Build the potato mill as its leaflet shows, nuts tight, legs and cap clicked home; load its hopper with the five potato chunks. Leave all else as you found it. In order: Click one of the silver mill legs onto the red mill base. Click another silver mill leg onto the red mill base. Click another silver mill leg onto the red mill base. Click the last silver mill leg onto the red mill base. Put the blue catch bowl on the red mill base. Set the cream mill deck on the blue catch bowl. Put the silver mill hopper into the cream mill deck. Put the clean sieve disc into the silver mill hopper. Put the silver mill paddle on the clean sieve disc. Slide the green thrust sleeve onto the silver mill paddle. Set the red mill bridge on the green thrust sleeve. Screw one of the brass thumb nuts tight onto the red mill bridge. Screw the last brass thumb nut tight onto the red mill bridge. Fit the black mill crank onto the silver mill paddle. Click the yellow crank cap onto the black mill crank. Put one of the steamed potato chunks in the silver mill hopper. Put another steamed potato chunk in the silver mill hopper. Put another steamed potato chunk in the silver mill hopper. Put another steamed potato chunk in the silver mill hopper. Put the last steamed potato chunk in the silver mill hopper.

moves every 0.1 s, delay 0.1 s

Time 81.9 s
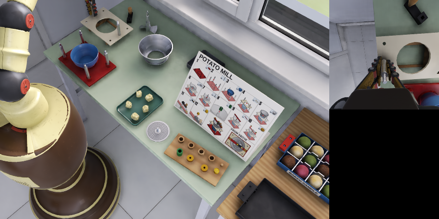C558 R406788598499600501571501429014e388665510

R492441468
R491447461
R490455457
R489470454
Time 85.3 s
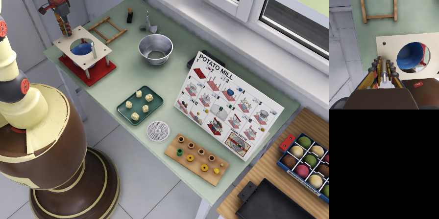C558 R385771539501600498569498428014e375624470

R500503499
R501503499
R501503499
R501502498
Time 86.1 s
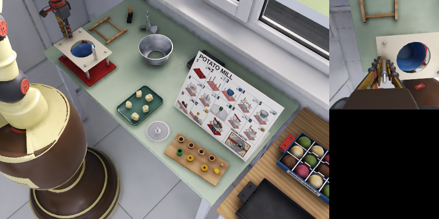C558 R385774539501600498569498428014e375625471

R500498498500500500515
hold
hold
R501498499
hold
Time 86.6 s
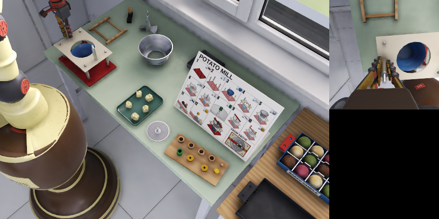C558 R385774539501600499569499428016e375625471

hold
hold
hold
R500488499
R500477499
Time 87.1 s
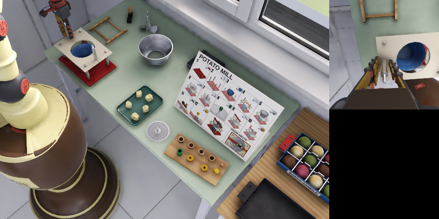C558 R385773539501600498569498428029e375625471

R500460499
R501451498
R502446500
R504452499500500500510
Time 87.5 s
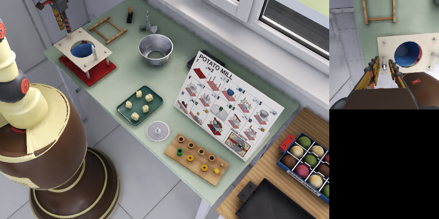C558 R385760539501600499569498428029e374620463

R512465498500500501500
R521478497501499502500
R532489495502498503500
R540495494503497503500
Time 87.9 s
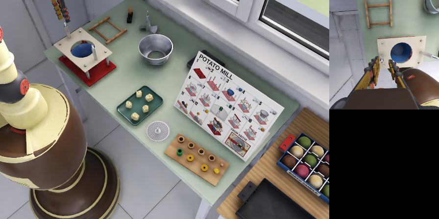C558 R390745538499600500570501429033e375615454

R551502491503496504500
R559508490504496504500
R564513490505496505500
R565516490505495504500
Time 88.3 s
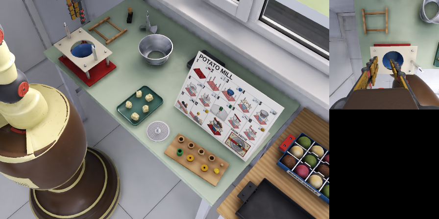C558 R411747535493600505574508433039e385616454

R565517490505495504500
R565517490504495504500
R565517490504496504500
R565517490505496504500
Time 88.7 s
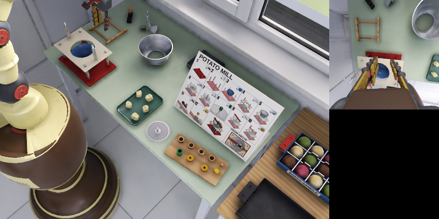C558 R438754531485598510577518439040e401623458

R564517490505495504500
R564517489504495504500
R564517490504495505500
R564518490504496505500
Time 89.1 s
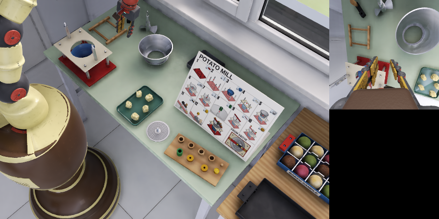C558 R461761527478597514579526445039e415630460

R564517491504496505500
R563517491504496504500
R563516491504495504500
R561517490504495504500
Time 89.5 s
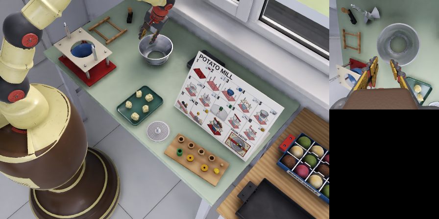C558 R490769522468593518580537452040e441650461

R557517491504496505500
R549517492503497504500
R536514495502498502500
R522511497501499501500
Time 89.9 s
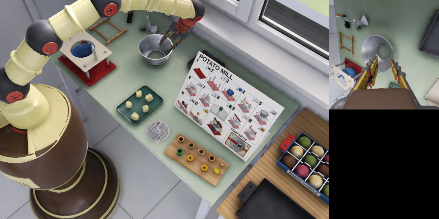C558 R513777518460590520580545459039e457671460

R510505499501500500500
hold
hold
hold
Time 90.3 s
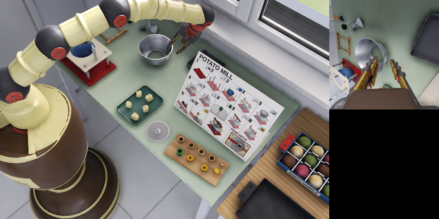C558 R517779518459589521579546460040e459675460

hold
hold
hold
R497497500
hold
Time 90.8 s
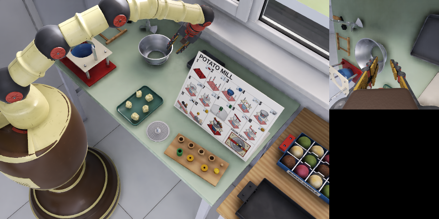C558 R517779518459589521579545460039e459675460

hold
hold
R496506501
R492514502
R487522503
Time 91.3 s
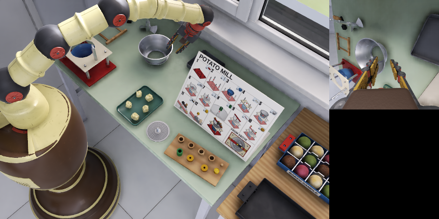C558 R516781519460589521579545460039e459675461

R486522504
R487521503
R491516502
R494508501
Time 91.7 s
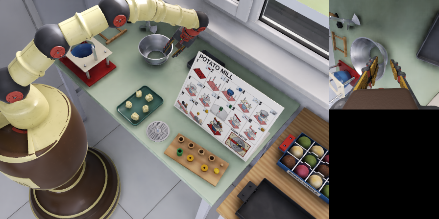C558 R512790520459589520579545460039e458678463

R497502500
hold
R499498499500500500460
hold
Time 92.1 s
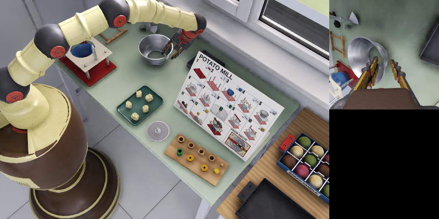C558 R511792521459589521579545460039e458678463

hold
hold
hold
hold
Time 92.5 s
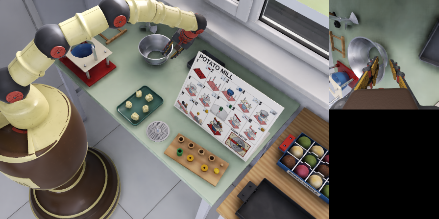C558 R511792521459589520579545460032e458678463

hold
hold
hold
hold
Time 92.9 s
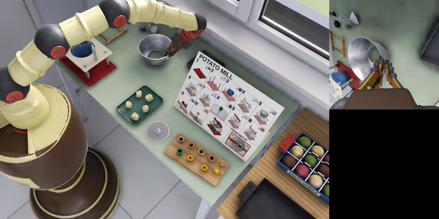C558 R511792521459589521579546460005e458678463

hold
hold
hold
hold
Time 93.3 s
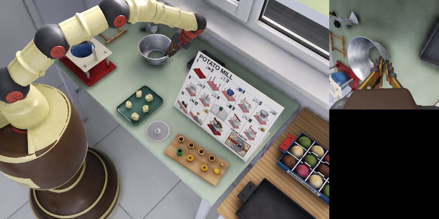C558 R511792521460589520580545460005e458678463

R499488499
R498478499
R493464500501499500500
R484458499501498501500
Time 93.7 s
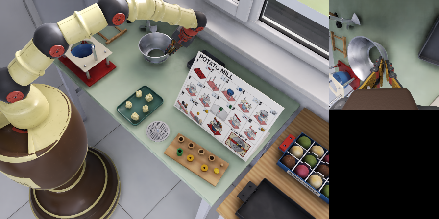C558 R510786521460589520580545460005e456673462

R471455499500496501500
R459457498500495501500
R451458498500494501500
R448457497500493502500
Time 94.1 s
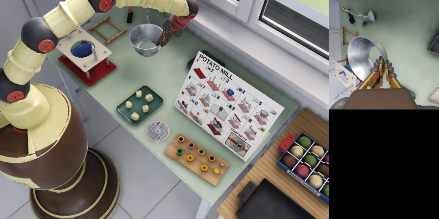C558 R496770520460590518583544465005e445655461

R447456497500493502500
R446457497500493502500
R445458498500493502500
R443460497500492502500
